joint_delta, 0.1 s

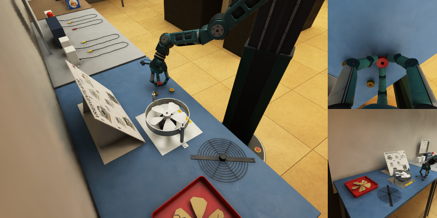R joints 79 34 42 41 -62 101, 231 -474 18, 0 0 -100, -96 28 0, 26, tips 0 -21 153, 19 11 153, -18 10 153. Torso joints 841. Base. Camera 958 26 717, -58 -38 -72, -52 86 -4

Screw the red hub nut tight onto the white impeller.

R500500499500501499485t500504497i494497497m507496496 B500500500
